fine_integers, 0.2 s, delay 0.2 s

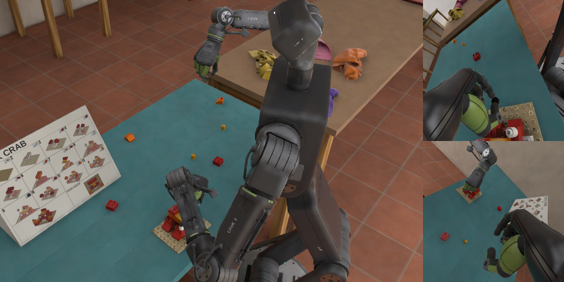R 331 -289 335, 0 -1 -100, 26 97 -1, 14, tips 17 26 106, 17 67 108, 7 43 74, -10 40 66, -21 39 59. L 267 69 79, 0 1 -100, 18 98 1, 4, tips 18 -33 106, 19 -58 108, 7 -45 63, -10 -42 57, -22 -42 51. Base. Camera 29 981 1164, 17 -74 -65, -97 -25 4
33134,-28883,33512,4063,31102,-97,1400,1688,2629,10642,1722,6710,10769,654,4348,7381,-971,4020,6591,-2112,3885,5918,26653,6943,7915,-2790,-31243,-116,351,1779,-3302,10646,1853,-5840,10793,667,-4467,6277,-981,-4213,5656,-2188,-4153,5147,0,0,0

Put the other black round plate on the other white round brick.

33129,-28876,33518,4066,31097,-116,1430,1695,2646,10642,1708,6712,10762,653,4349,7391,-979,4080,6538,-2113,3908,5884,27650,12316,8081,-1953,-31336,-261,30,1777,-3599,10484,1936,-5371,10553,667,-4469,6267,-990,-4211,5660,-2155,-4156,5136,18,4,0
